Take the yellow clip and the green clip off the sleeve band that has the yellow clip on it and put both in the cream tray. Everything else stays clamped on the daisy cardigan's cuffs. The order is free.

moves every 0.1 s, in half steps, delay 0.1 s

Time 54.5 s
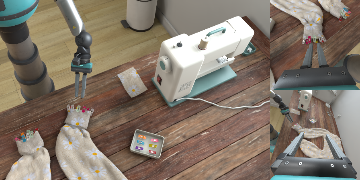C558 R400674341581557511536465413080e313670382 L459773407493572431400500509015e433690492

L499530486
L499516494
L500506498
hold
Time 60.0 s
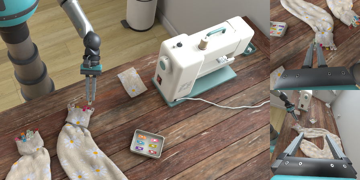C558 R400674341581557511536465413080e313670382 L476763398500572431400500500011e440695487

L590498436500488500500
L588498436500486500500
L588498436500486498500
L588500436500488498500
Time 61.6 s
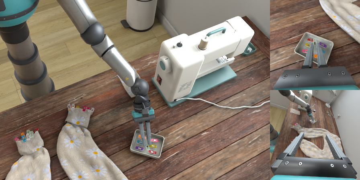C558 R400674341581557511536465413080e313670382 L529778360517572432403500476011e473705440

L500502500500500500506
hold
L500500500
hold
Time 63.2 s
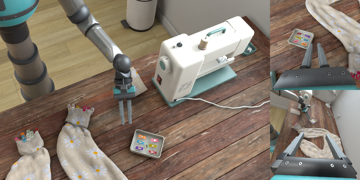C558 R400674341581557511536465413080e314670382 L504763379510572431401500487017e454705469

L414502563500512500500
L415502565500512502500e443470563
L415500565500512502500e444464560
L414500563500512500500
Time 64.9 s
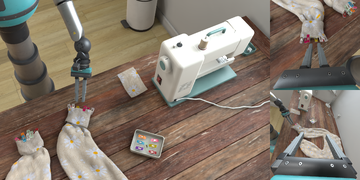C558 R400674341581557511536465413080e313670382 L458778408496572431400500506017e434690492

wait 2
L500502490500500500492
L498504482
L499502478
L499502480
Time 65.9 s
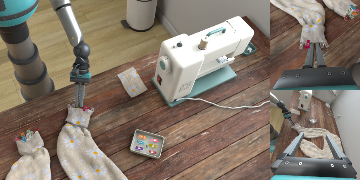C558 R400674341581557511536465413080e313670382 L458779401496572430400500506007e433694487

hold
L500500500
L500500500500500500522
hold
hold
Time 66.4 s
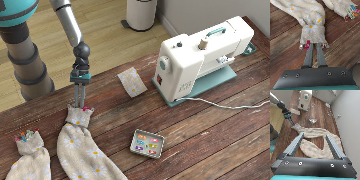C558 R400674341581557511536465413080e313670382 L458779401496572431400500506020e433694487

hold
hold
hold
hold
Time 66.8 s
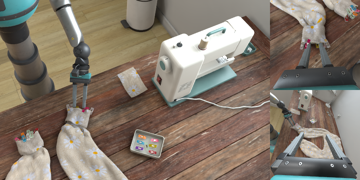C558 R400674341581557511536465413080e313670382 L458779401496572431400500506029e433694487

hold
hold
hold
hold
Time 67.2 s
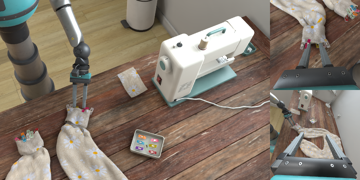C558 R400674341581557511536465413080e313670382 L458779401496572431400500506029e433694487

hold
L498506500
L498510500
L498508500
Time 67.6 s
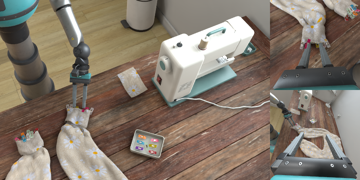C558 R400674341581557511536465413080e313670382 L458779401496571430400500506029e433694487

hold
hold
hold
L500502500
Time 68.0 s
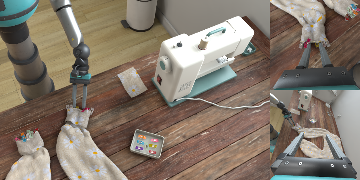C558 R400674341581557511536465413080e313670382 L458780401496572430400500506029e433694487

hold
hold
L494500499500500500480
L490500500
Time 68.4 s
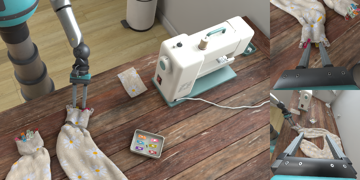C558 R400674341581557511536465413080e313670382 L457780401496572430400500506029e433694487

L490500500
hold
hold
L502500500500500500497
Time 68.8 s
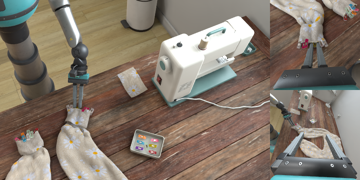C558 R400674341581557511536465413080e313670382 L456780401496572430400500506011e432694487

L500500500500500500497
L500500500500500500497
L500500500500500500497
hold
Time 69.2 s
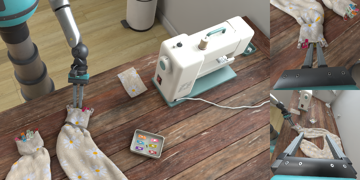C558 R400674341581557511536465413080e313670382 L456780401496572430400500506011e432694487

hold
hold
hold
hold
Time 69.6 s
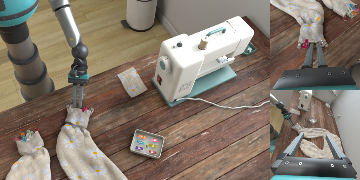C558 R400674341581557511536465413080e313670382 L456780401496572430400500506011e432694487

hold
hold
L500504500
L500508500
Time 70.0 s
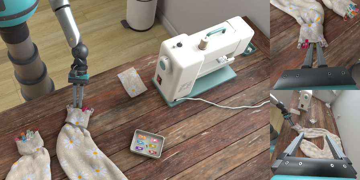C558 R400674341581557511536465413080e313670382 L456780401496572430400500506011e432694487

L500510502
L500514502
L500512510
L500510518e495496503
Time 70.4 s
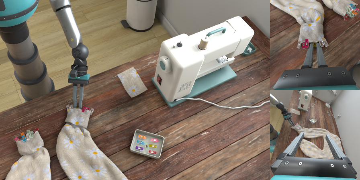C558 R400674341581557511536465413080e313670382 L456781401496571429400500506011e434694487

L502510524e496494507
L501510529e500492510
L501510529e505490511
L501510529
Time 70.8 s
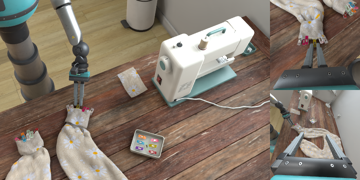C558 R400674341581557511536465413080e313670382 L456781406496571429400500506011e434692489

L501510529
L500510527
L501510520
hold
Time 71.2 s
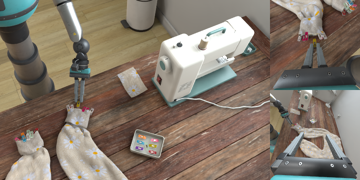C558 R400674341581557511536465413080e313670382 L457781409496571429400501506011e434691491

hold
hold
L500484502
L502458500
L508434490502496501500
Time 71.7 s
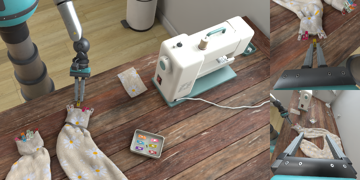C558 R400674341581557511536465413080e313670382 L457778410496571430400500506011e433688493

L521426485500494500500
L549440470500492500500
L574460456500490500500
L590478446498488500500
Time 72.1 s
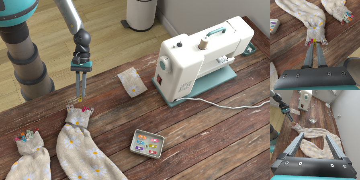C558 R400674341581557511536465413080e313670382 L464765405499572430400500502011e432689493

L592492446498488500500
L592498446500490500500
L594498445500490500500e548546444
L594498445500488500500e550542441
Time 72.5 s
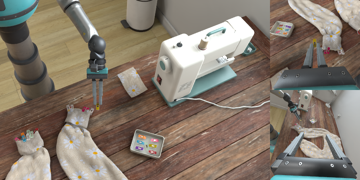C558 R400674341581557511536465413080e313670382 L484763394504571430400500494011e443699482

L592500446500488498500
L592498446500488498500
L592498446500488500500
L594500447500488500500
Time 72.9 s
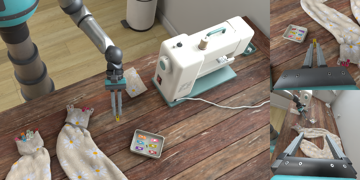C558 R400674341581557511536465413080e313670382 L504763382510571430401500485011e455705470

L593502448500490498500
L591510448500490498500
L585522451500490500500
L560544466500492500500
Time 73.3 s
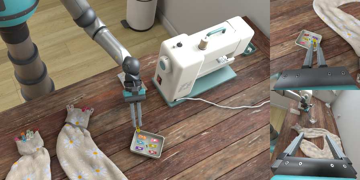C558 R400674341581557510536465413080e313670382 L524765371516571431402500478011e469706455

L532560480e522498446
L511558493e509500459
L504544499
L500526502
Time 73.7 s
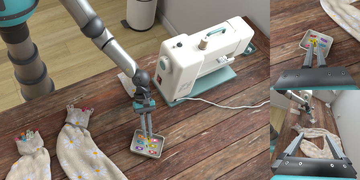C558 R400674341581557510536465413080e313670382 L530776367517571431403500476011e473705446

hold
hold
hold
L498500500500500500506
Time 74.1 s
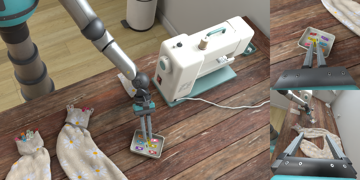C558 R400674341581557511536465413080e313670382 L530778367517571431403500475011e473705446

hold
hold
hold
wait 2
L500480500
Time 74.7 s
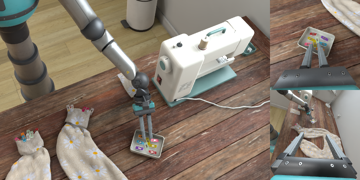C558 R400674341581557511536465413080e313670382 L530778367517571431403500475017e473705446

L499456502
L497438515
L492430528
L489430550e480496564
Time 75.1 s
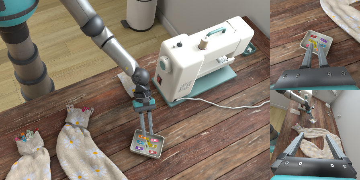C558 R400674341581557511536465413080e314670382 L530768369518571431403500475017e471705455

L484438565e473492570
L483448568
L483456561
L487466550
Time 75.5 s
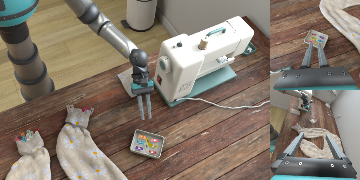C558 R400674341581557511536465413080e314670382 L526755382518571432403500475017e466703469

L490476537
L496486519
hold
hold
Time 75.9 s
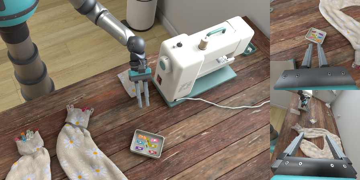C558 R400674341581557511536465413080e313670382 L525750389518570431403500475017e464701474

hold
hold
hold
hold
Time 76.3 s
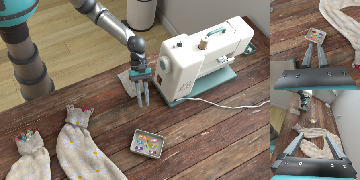C558 R400674341581557511536465413080e313670382 L525750389517571431403500476017e464701474

hold
hold
hold
hold
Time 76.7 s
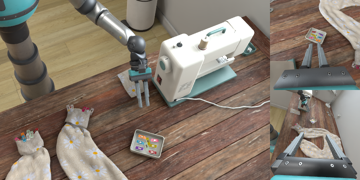C558 R400674341581557511536465413080e313670382 L525750389517571431403500476017e464701474

done
